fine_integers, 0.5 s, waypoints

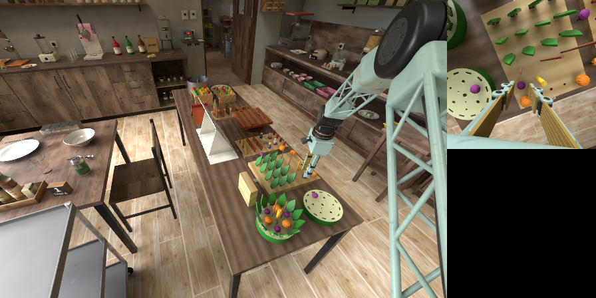R 872 302 59, 0 0 -100, 90 44 0, 41. Base. Camera 48 261 788, 62 45 -64, 59 -80 0
87168,30189,5920,16670,26625,50,4129,0,0,0

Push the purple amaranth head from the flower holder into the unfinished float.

86968,30185,3505,16672,26625,55,4129,-7,11,-2
